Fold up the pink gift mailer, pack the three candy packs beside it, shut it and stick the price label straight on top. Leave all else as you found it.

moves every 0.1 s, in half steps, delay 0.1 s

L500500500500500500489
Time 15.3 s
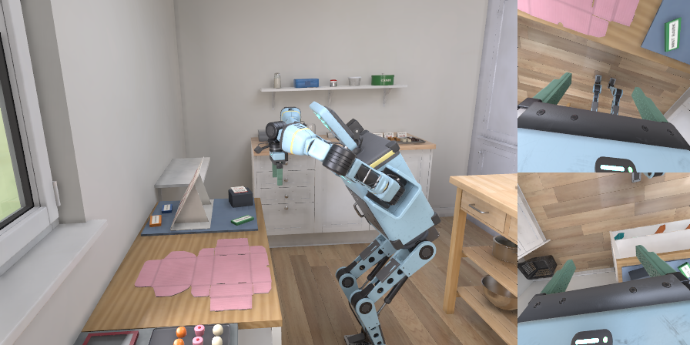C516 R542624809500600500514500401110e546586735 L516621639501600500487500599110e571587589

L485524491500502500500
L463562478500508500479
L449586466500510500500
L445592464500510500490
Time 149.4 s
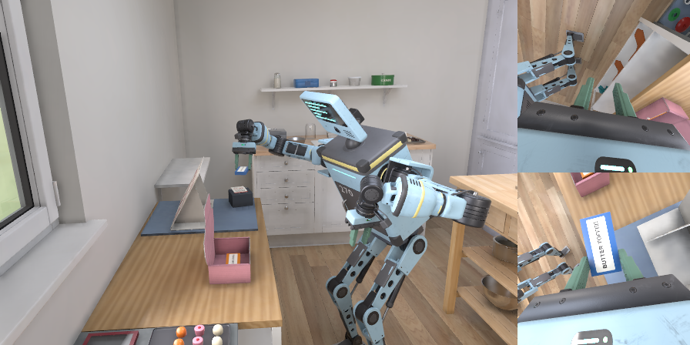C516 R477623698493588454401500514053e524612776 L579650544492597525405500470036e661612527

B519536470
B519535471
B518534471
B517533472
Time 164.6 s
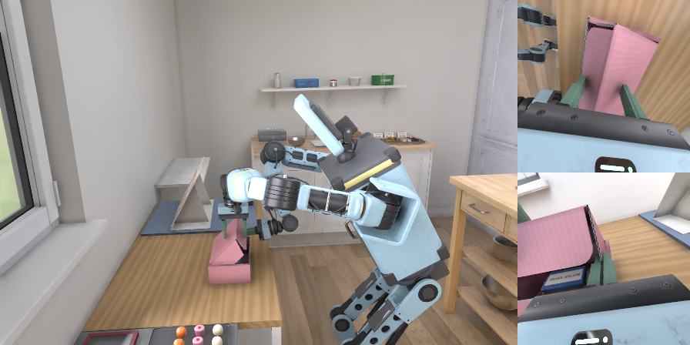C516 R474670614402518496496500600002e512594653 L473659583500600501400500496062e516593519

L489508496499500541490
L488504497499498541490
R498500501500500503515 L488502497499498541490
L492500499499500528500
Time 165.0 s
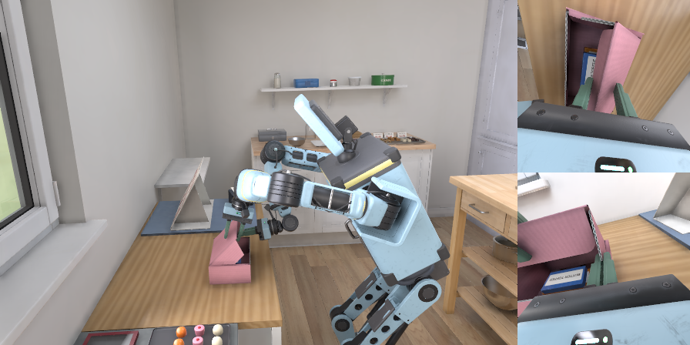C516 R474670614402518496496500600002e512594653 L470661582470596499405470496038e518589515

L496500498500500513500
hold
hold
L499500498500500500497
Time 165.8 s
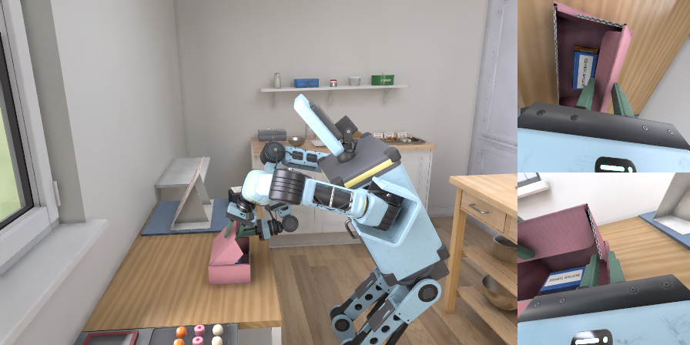C516 R474670614402517496496500600017e512594653 L469661582458591499409458497031e519587514

R520502497501498489500 L503504498500498487500
R545506496502498473500 L504508495501498472517
R550506499504498466500e504480545 L504514495501500466500
R538504503503498468500e502488564 L506516498501500472504e493516508
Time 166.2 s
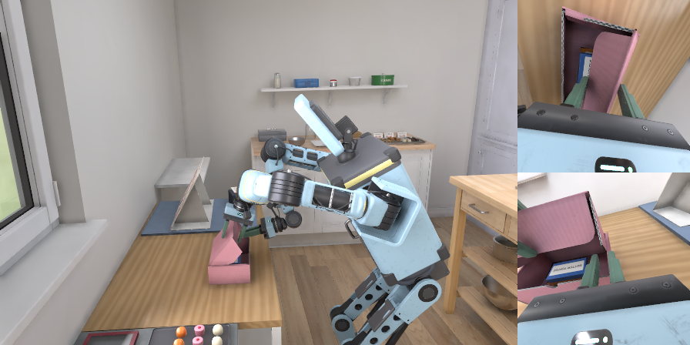C516 R481671614405530495495499600017e512591655 L470661582470596499405470496054e518589515

R522498538501500466500e513472591 L509522498499500483500e495510506
R507488584500504464510e533446621 L510522500500500497503
R500478601499508463500e552450649 L513528500501498507500
R496470596498510461515e568470663 L513526500500498513500
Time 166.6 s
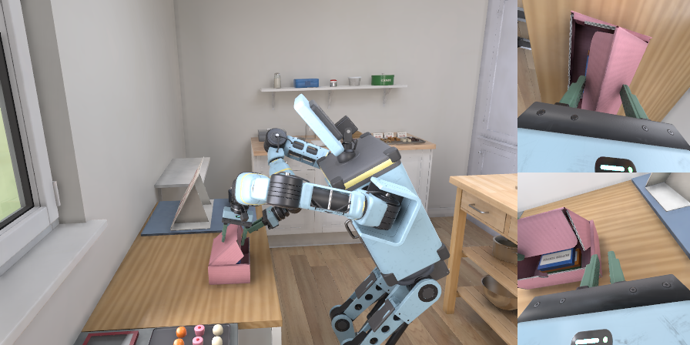C516 R485670623414550496495499600017e516585675 L471664581479598499402479496063e517591516

R498472575504502466500e566492634 L513526500499500508500
R500478556512488476504e559498599 L514522502500500503503
R503484546521470481500e557508587 L516520501501500494500
R507488542528456484503e559516583 L516518501502500486506
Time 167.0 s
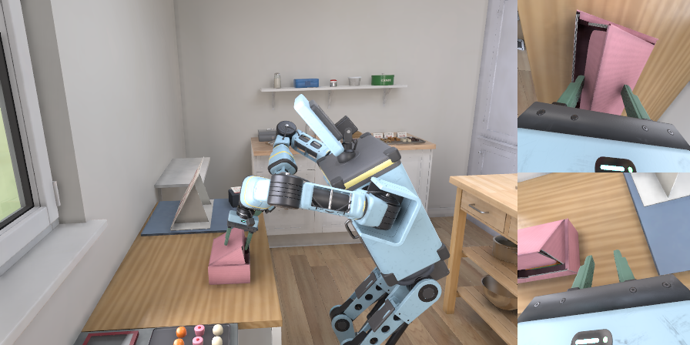C516 R484663641430571498491495599036e529581704 L474669582472596499404472496067e517591515

R509492541532444485500e561508569 L516516501501500479500
R511494537536438487504 L516514501500500474508
R511496534535438490500e552494541 L517516502500500474500
R510496530532438493504e547518544 L516518501503500478505
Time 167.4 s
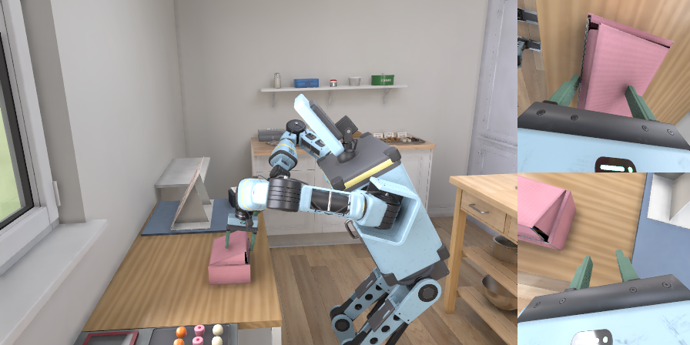C516 R487661650441580489450475583043e542582719 L477671582486599499401486495083e516594515

R510498530528440494500e544540550 L516518501501500482500
R510496530526440495503e541548547 L510518500500500487500
R510498530526440498500e537552542 L508518501500500490500
R510498530524438499504e535554536 L508520501
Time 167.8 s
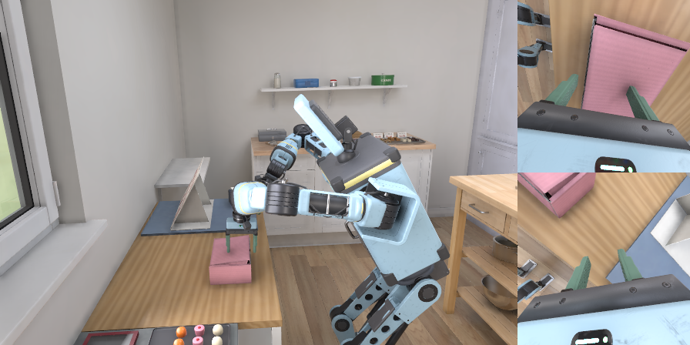C516 R489660656451585481419464546050e552589729 L480674582497600500400497495089e515597516

R510496530522438498500e535552531 L507516499499500496500
R512496531520438500500e534550527
R510496523516452501500e521536517 L503506500500500497503
R505498509507478499500
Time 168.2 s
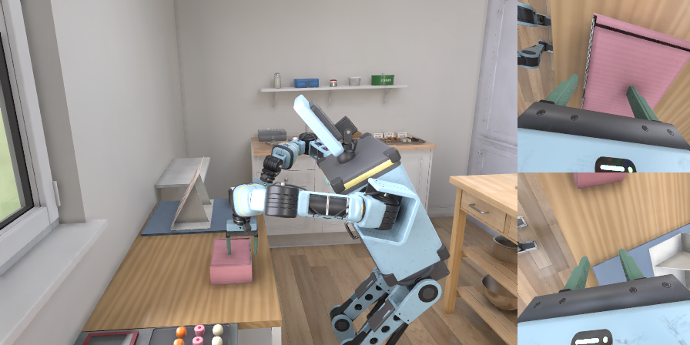C516 R492660663462589474408461500054e560600737 L480676582499600500400498495089e515599516

hold
hold
R497500500
hold
hold
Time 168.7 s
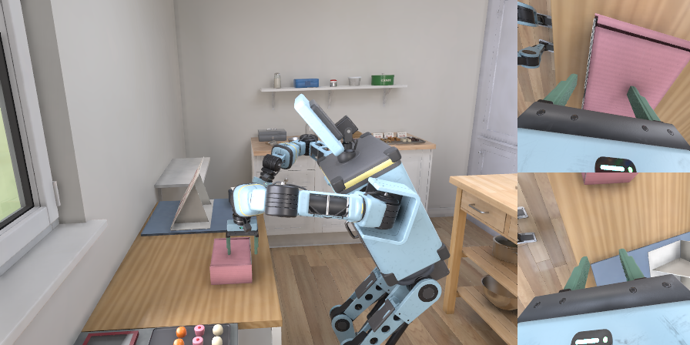C516 R492659663464589473408461495054e561602737 L480676582499600500400499495091e515599516

R500500503501496502503 L502500499
R504500512506472501500e515514509 L502466493
R508496524511448501503e519522511 L505430481500500497491
R513494530512438503500e520518510 L512432450
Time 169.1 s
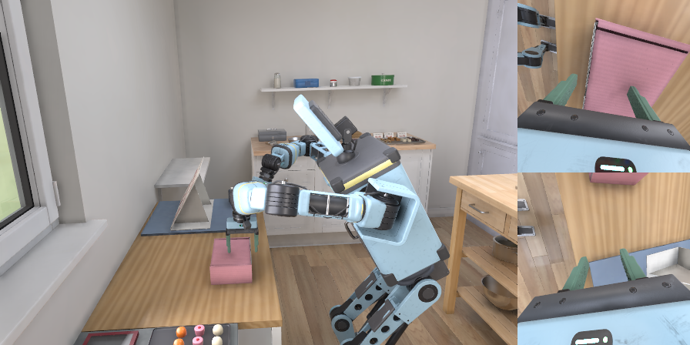C516 R492659665467590471410461480060e562603738 L481671581500600500400500495092e515597516

R513494530511438504500e518508507 L517458418500500500484
R512496529509436505500e518506507 L520480398
R511494527508434507500 L519480394500498500493
R512496531505434509500 L522480394
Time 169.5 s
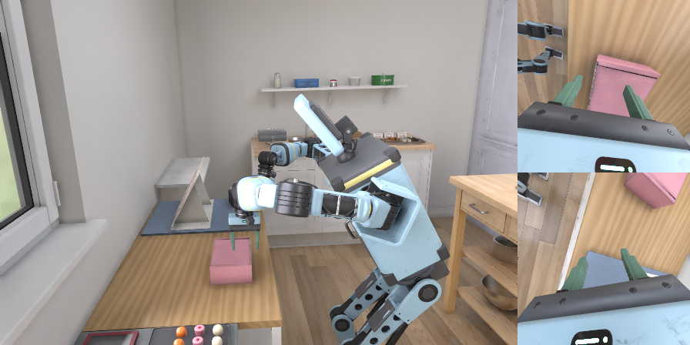C516 R495658672479591464432461439060e566606740 L485662563500600500400500495069e522591500

R512496531503434510500 L522480394499500498492e557494417
R513494530502436509500 L522482394
R513494530502436509500 L520482401
R512494531502434509500 L512490440500498500500
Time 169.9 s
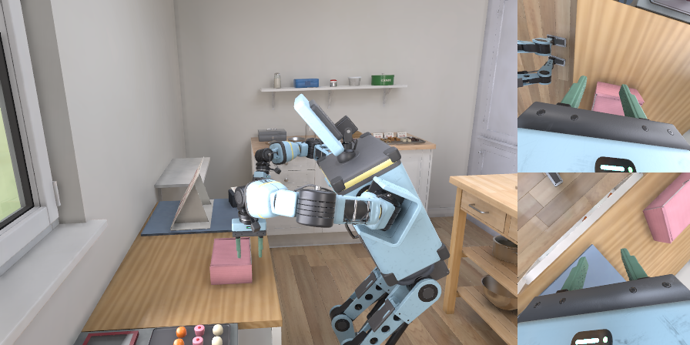C516 R498656679492591458472458414060e569608741 L490658539500600500400500495060e535591481

R510496530502438509500
R506500518501462504500
R502500506
hold
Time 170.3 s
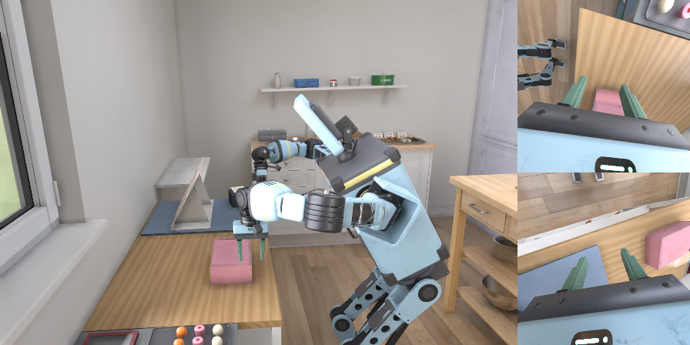C516 R500656683503591458506457410060e568608741 L491657535500600500400500494060e540592476

L502500499
hold
B500499500
B500496501
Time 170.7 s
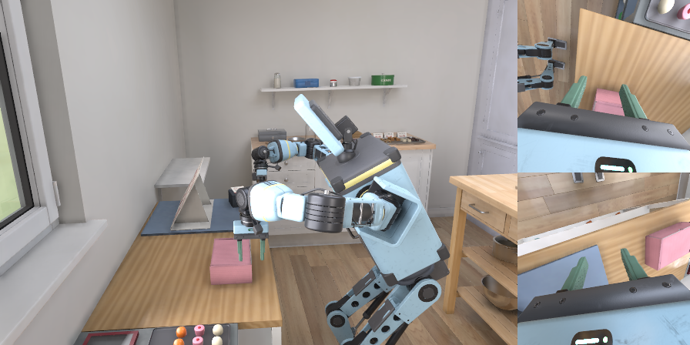C516 R500655683503591458506458410060e568608741 L491657535500600500400500494060e540592476

B500493502
B500491503
B501488503
B501486503
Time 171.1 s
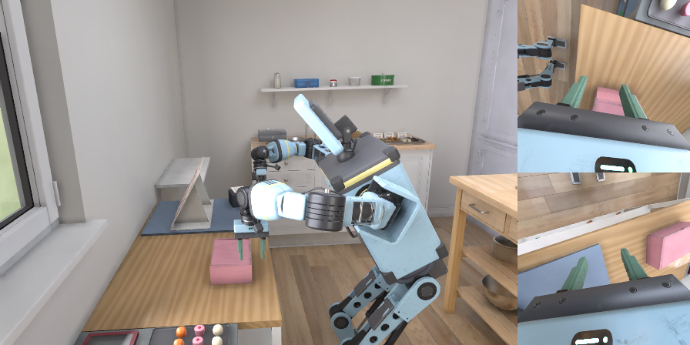C516 R499655686503591458506458410060e567608743 L491657537500600500400500493060e541592478

B501483504
B501481505
B501479506
B501476507
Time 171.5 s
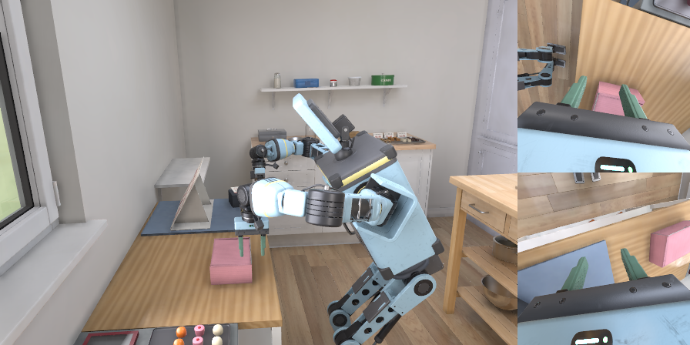C516 R497655692504591458507458410060e564608750 L491657543500600500400500492060e542592485

B501474507
B501473507
B501471508
B501469508
